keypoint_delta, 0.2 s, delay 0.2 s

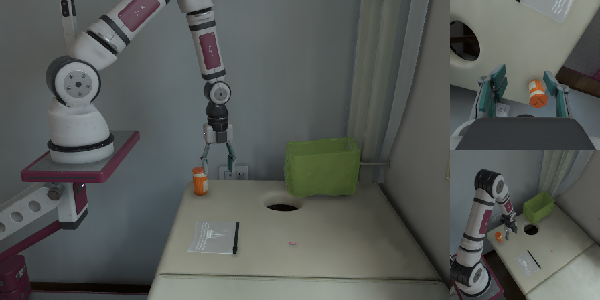R -28 508 1242, 0 100 0, -96 0 -29, 71. Camera 634, 0 34 94, 100 1 0

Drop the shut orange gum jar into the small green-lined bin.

R452499561509499474490500524
